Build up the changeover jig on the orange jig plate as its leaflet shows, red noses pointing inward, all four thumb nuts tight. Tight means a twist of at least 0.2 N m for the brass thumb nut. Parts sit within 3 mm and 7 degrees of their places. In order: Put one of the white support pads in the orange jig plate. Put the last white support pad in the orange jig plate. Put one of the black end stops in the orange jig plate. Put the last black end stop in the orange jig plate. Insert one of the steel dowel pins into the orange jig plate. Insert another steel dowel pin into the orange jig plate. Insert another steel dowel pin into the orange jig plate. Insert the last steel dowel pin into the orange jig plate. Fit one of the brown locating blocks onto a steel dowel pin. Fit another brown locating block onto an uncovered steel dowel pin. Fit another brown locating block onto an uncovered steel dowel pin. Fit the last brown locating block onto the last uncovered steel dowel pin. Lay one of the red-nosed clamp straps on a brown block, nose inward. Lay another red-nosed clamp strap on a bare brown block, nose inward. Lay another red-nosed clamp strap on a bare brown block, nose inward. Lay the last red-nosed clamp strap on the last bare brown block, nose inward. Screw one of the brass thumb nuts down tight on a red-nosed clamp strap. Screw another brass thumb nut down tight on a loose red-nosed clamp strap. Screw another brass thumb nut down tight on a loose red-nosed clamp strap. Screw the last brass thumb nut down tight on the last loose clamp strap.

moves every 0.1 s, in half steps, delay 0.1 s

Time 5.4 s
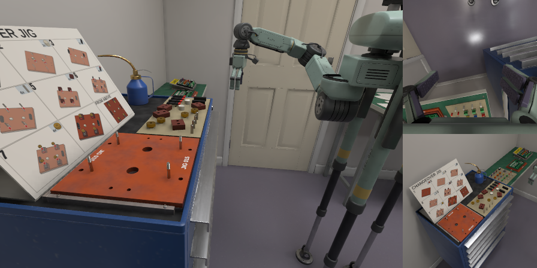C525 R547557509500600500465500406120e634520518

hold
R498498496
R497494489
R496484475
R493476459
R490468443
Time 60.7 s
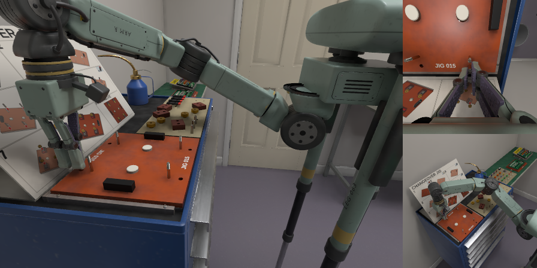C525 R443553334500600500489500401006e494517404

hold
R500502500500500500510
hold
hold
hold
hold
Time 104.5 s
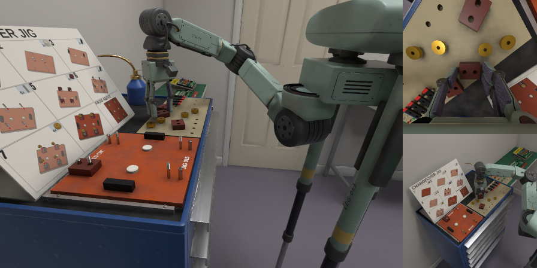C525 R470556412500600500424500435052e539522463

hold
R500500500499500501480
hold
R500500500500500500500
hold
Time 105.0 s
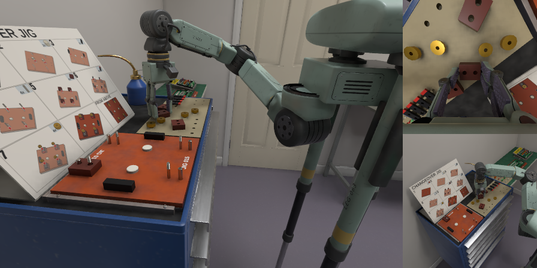C525 R470556412500600500424500435043e540522464

hold
hold
hold
hold
hold
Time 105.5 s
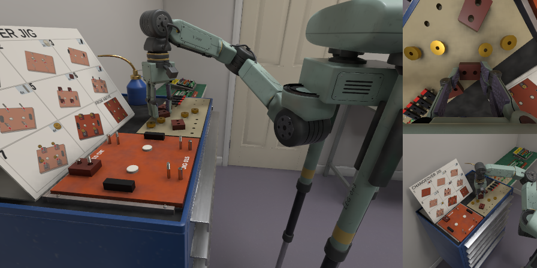C525 R470556412500600500424500435043e539522463

hold
R500494500
R500484500
R500468500
R500454497
R502450489500506500500
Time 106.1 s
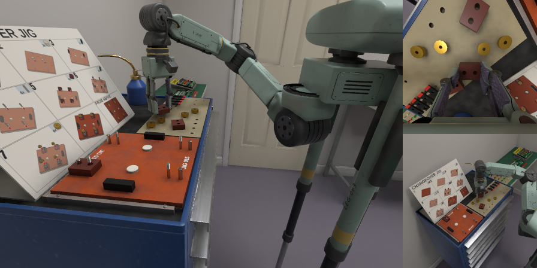C525 R470551412500600500424500435043e539520463

R506452478500514500500e500460479
R512460457501522501500
R517474432500526500500
R523488408500526500500e477472469
R526496389500526500500e458484466
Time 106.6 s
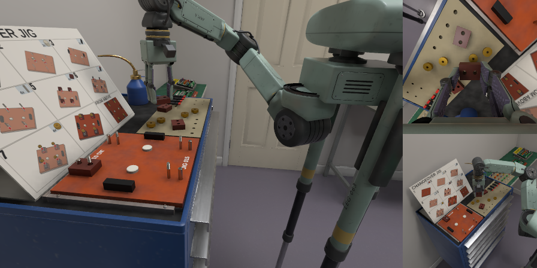C525 R474541397500600500413500451043e537509455

R529500384499526499500e441500464
R530500382499528499500e430510459
R527502385499528499500e433504449
R527500382500528500500e431502439
R530500382499528501500e434498433
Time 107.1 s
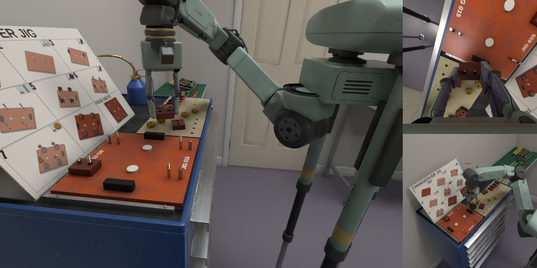C525 R480541369500600501404500472043e523509445

R530500385497526500500e436502427
R530500382497528500500e434506415
R528502388499528499500e440506411
R523508402500526500500e453506421
R518514425499524501500e473500441
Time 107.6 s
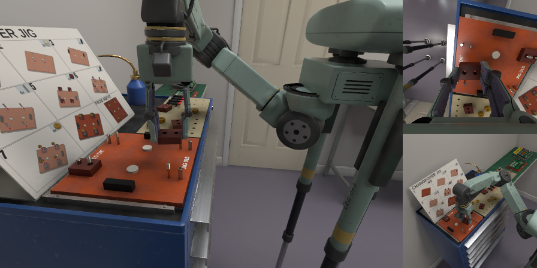C525 R489541336500600501400500499043e503509420

R513514450497522500500e485500463
R507508471497516500500e489504479
R501506490e487514491
R500504497500502500500e487518494
Re493512496
